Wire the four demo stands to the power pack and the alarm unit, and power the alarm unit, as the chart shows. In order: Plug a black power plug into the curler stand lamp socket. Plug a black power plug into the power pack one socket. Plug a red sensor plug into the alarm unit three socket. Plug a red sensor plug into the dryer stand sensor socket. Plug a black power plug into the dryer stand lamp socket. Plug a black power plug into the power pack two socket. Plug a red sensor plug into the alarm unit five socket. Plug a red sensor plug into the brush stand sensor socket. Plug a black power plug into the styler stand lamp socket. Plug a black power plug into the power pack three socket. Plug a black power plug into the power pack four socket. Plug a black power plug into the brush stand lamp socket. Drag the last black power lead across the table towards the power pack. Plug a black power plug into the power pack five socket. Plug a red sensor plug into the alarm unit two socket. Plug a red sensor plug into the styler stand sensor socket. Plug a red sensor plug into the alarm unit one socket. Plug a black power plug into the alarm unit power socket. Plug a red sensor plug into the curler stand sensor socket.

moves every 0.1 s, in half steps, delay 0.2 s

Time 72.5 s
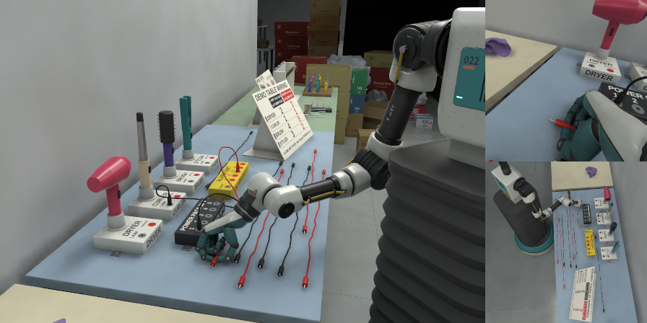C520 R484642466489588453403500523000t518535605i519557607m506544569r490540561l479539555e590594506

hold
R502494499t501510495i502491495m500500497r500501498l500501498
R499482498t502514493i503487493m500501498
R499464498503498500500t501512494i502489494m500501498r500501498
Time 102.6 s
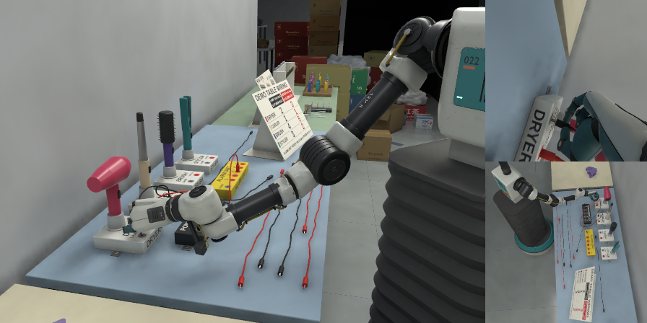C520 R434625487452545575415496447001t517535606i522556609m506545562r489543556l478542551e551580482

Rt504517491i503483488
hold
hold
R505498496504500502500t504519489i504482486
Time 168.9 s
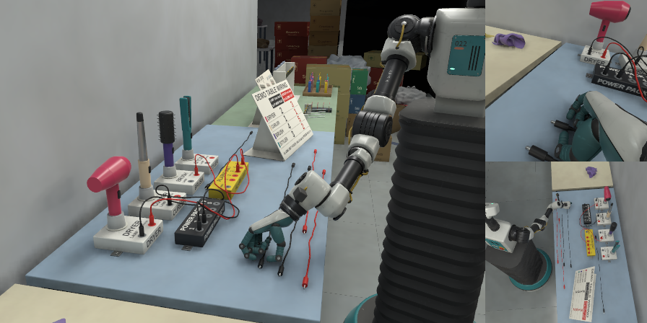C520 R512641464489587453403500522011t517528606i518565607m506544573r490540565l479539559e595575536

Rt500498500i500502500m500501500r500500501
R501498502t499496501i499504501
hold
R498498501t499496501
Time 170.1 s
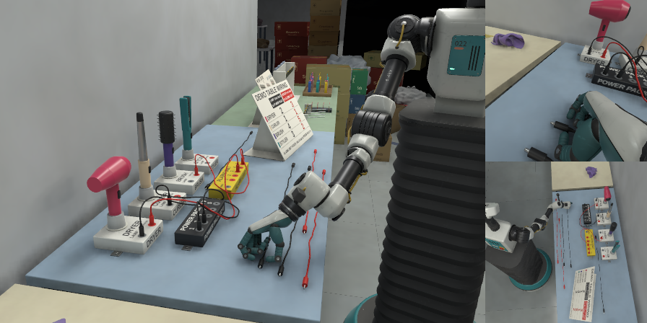C520 R512641464489587453403500523013t517527605i518566607m506544572r490540564l479539558e595575536

R504506502t500502499i500497499m500500499r500500499l501500500
R501504502t500499500i500499500m500500501r500500501l500500501
R501502502t500503499i500497499m500500499r500500499l500500499
Rt501505499i501495499m500500497r500500497l500500497
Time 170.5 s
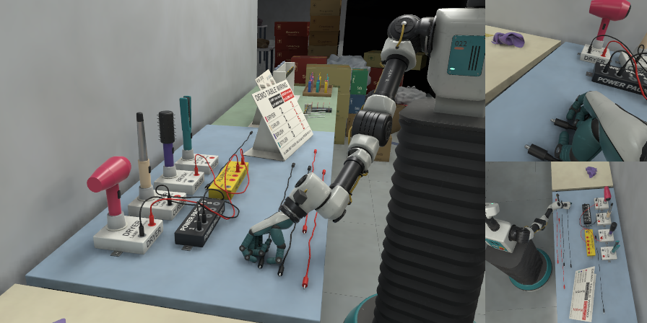C520 R512642464489587452403500522011t517528605i518565607m506544573r490540565l479539559e595575536

Rt501507498i501494498l501500497
Rt500506499m500500497r500500497l501501497
Ri500497500m500500497r500500497l501501498
Rt500503500i500497500m500500497l501501498
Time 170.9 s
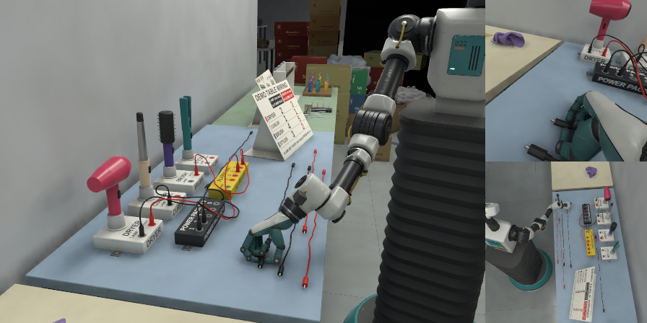C520 R512642464489587453403500522004t518533604i519560605m506543571r490540563l479539556e595574536

Rt500503500i500497500m500500497r500500497l500500498
Rt500504499i501496499m500500497l500500498
Rt500505499i501495499m500500497r500501497l500500498
Rm500500497l500501498
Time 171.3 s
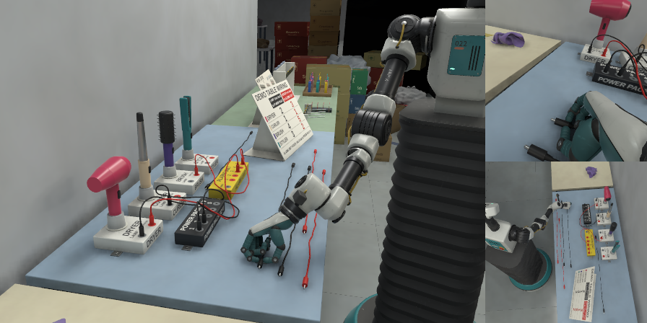C520 R512642464489587452403500522000t518536604i519558606m507544566r491540559l479540553e595574536

Rm500501498
Rt500505498i500495498r499501499
R503492500t500509496i501491496l500501500
R503480500t501513494i502488494r499501499
R501462502501500502500t501512494i502489494r500501499
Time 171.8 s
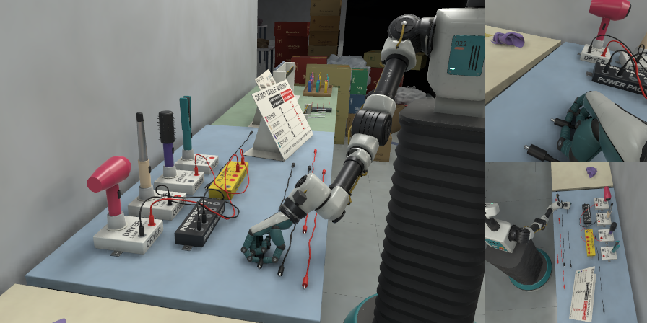C520 R512642464489587452403500522000t518536605i519558606m506544563r490541557l479541551e595575536

R501448504504498502500t501508496i501492496m500501499r500501499l500500499
R500428510508494504500t501506497i501494497r500501499
R498410517515490506500
R494398525522488509500i502493497
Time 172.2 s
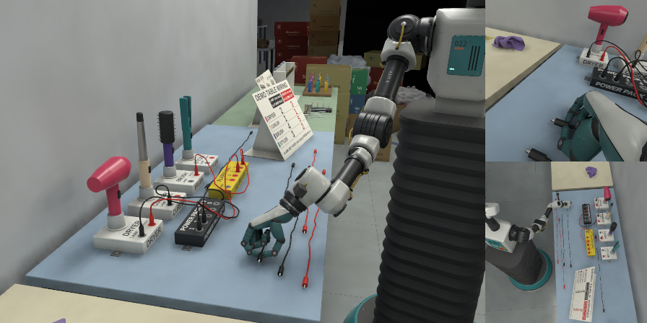C520 R512636465489588454402499522000t518536605i518558607m506545563r490542556l478542551e596577538

R488396534524488509500t501508496i502492496
R485400544527488509500t501510495i502490495
R481402555527486509500t501511494i501489493
R480408563528484511500t501513493i501487492
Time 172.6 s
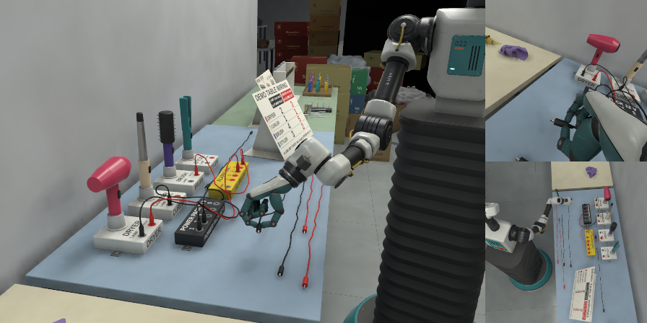C520 R510615471487593466401491513001t518536605i520558607m506545562r490543556l478541551e597580542

R479416569530484510500t502514492
R477424573531484511500i502486491
R475430579531484511500
R472438586531484511500t503513493i498488493
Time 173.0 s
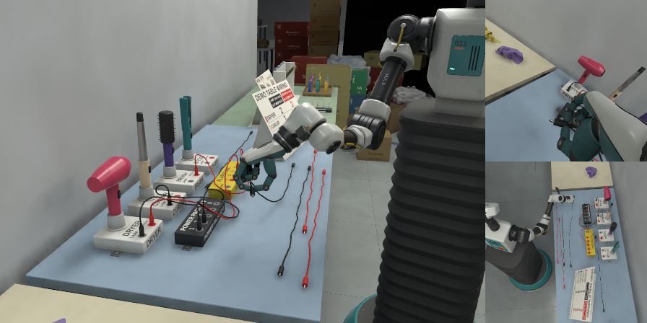C520 R505597485483597485402482499001t518536606i524557607m506545562r490543556l478541551e591580548

R474448588531484511500t502511494i499490494
R472454592532482513500t502507497i500494496l500501500
R470462593532482513500t501506497
R472470592531484511500
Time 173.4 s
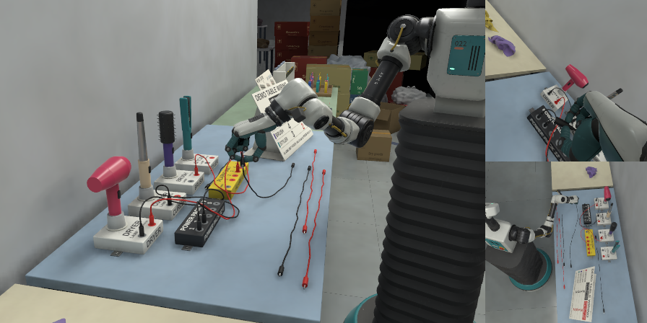C520 R500587501476597502404477484000t518536606i518557607m506545562r490543556l478541551e586580556

R475478587530486510500
R482484566523490507500
R491492532511494504500
hold
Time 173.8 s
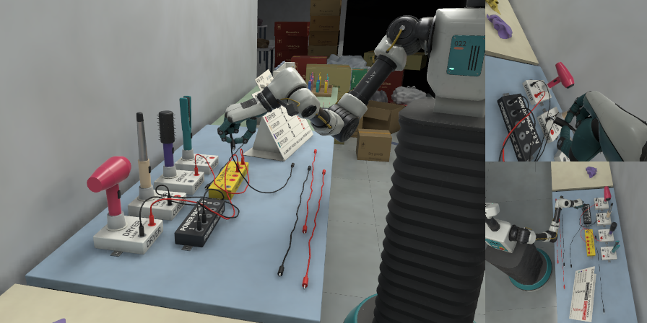C520 R492580523466592522410474466000t518536606i519558607m506545562r490543556l478542550e578579574

R503496498
hold
R503496500
hold
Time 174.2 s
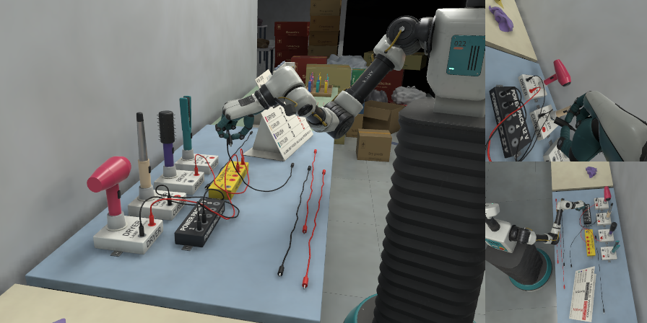C520 R491580525465591523410474464000t518536606i519558607m506545562r490543556l478542550e577579576

R502498503
hold
R503498500
hold
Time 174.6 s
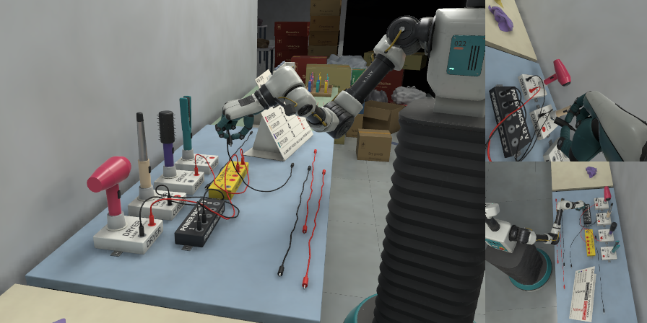C520 R491580525465591523410474464000t518536606i519558607m506545562r490543556l478542550e577579576

hold
B502500497
B510500487
B520500474
B529500460
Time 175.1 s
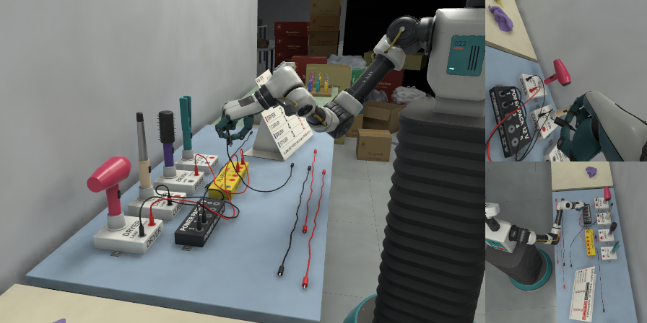C520 R491580526465591523410474465000t518536606i519558607m506545562r490543556l478542550e577579576

B536500451
B542499445
B544499441
B543499442
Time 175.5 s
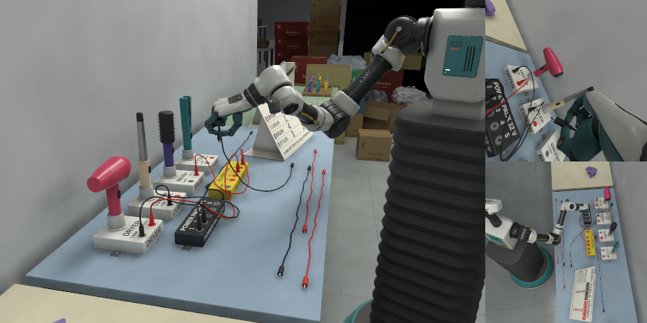C520 R481580537468591527406474476000t518536606i519558607m506545562r490543556l478542550e571579576

B538499448
B532499456
B524500467
B514500481
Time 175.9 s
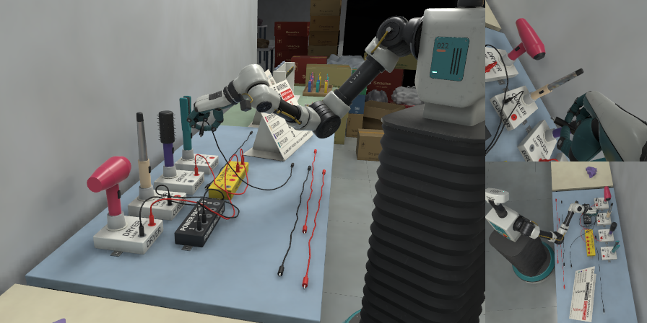C520 R468581554473591532404475492000t518536606i519558607m506545562r490543556l478542550e565579579

hold
hold
R506494501
hold
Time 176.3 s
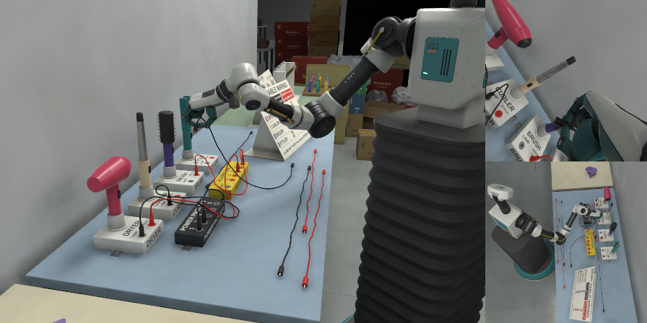C520 R466580559475591533403474496000t518536606i519558607m506545562r490543556l478542550e564579579

hold
hold
hold
hold
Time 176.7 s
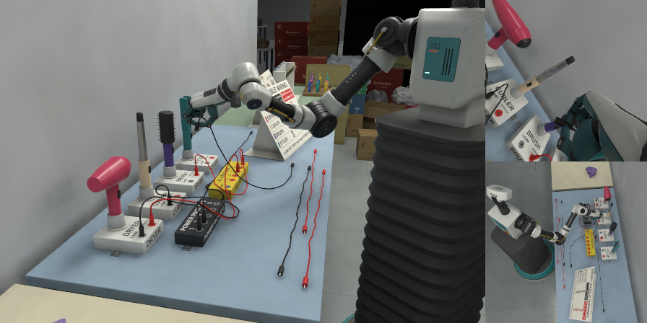C520 R466580559474591533403474496000t518536606i519558607m506545562r490543556l478542550e564579579

hold
R504496535503498500500
R504496568506498501500
R503500593514494502500i501493496
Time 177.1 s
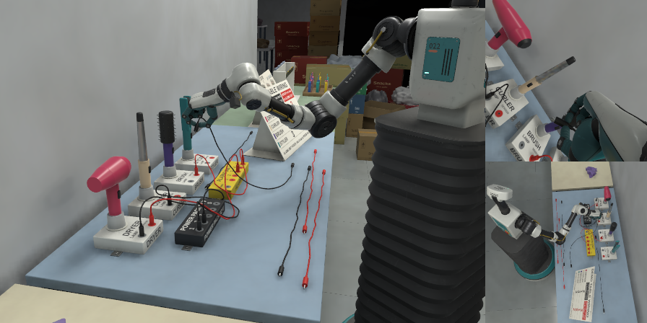C520 R466580559475591533403474496000t518536606i519558607m506545562r490543556l478542550e564579579

R505506599523488500500t501505498
R505514599527486499500
R504522595530484500500
R505530589533484500500
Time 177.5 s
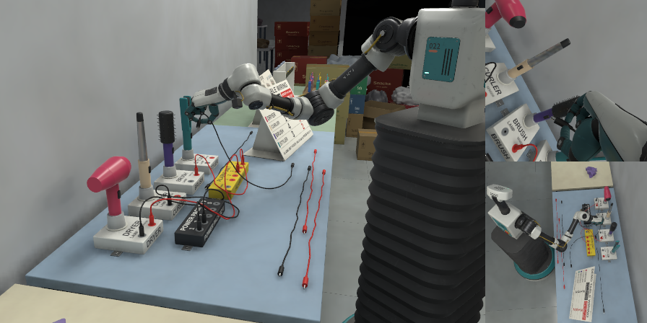C520 R466582580472586543404475487000t519536606i518557607m506545562r490543556l478542550e567569607

R504536585533484500500
R504544582533484500500
R503552580533482500500
R504562572533484500500
